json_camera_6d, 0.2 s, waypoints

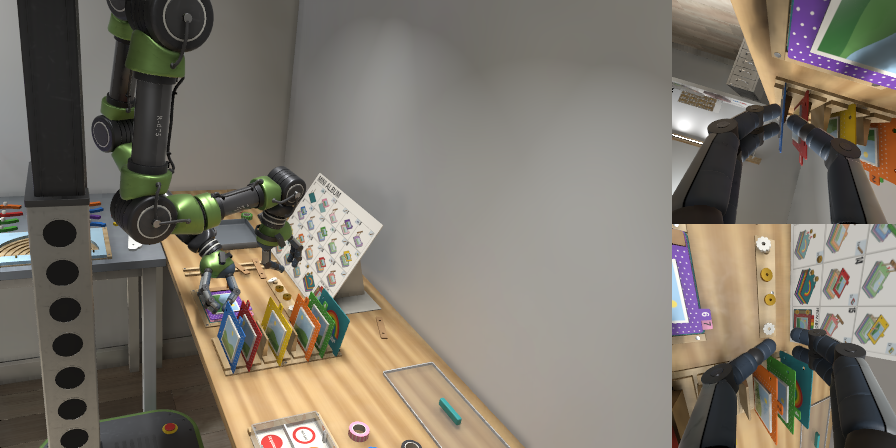R -128 102 1460, 21 69 69, 81 -51 27, 16, tips 0 -17 146, 12 16 146, -12 16 147. L -285 203 1393, 17 84 -52, 86 13 49, 6, tips 0 12 145, 12 -12 147, -12 -11 147. Base. Camera 1629, 12 -91 -39
{"right": {"position": [-0.128, 0.102, 1.460], "rotation": [-0.541, -0.503, 0.674, 0.814, -0.515, 0.269], "gripper": 0.016, "thumb": [0.000, -0.017, 0.146], "index": [0.012, 0.016, 0.146], "middle": [-0.012, 0.016, 0.147]}, "left": {"position": [-0.285, 0.203, 1.393], "rotation": [-0.481, 0.533, 0.696, 0.860, 0.133, 0.492], "gripper": 0.006, "thumb": [0.000, 0.012, 0.145], "index": [0.012, -0.012, 0.147], "middle": [-0.012, -0.011, 0.147]}, "base": [0.000, 0.000, 0.000]}

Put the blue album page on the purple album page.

{"right": {"position": [-0.106, 0.107, 1.453], "rotation": [-0.705, -0.445, 0.552, 0.690, -0.610, 0.389], "gripper": 0.016, "thumb": [0.000, -0.017, 0.145], "index": [0.012, 0.015, 0.146], "middle": [-0.012, 0.016, 0.147]}, "left": {"position": [-0.283, 0.208, 1.389], "rotation": [-0.481, 0.535, 0.694, 0.859, 0.132, 0.494], "gripper": 0.007, "thumb": [0.000, 0.012, 0.145], "index": [0.012, -0.011, 0.146], "middle": [-0.012, -0.011, 0.147]}, "base": [0.000, 0.000, 0.000]}
